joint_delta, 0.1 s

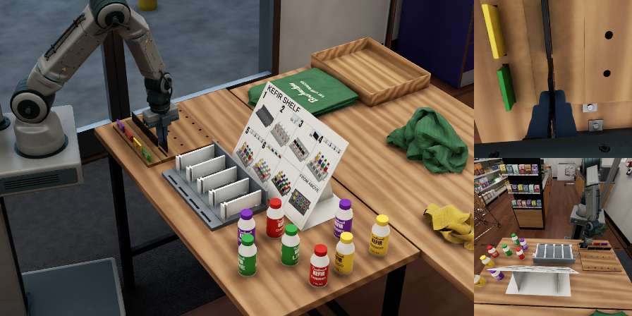R joints 14 37 27 128 -42 24 -60, 445 60 54, 0 0 -100, 96 29 1, 4. Torso joints 566. Base. Camera 174 -2008 1438, 20 79 -58, 97 -25 0

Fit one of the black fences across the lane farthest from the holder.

R606463568488551562400496 B500500500
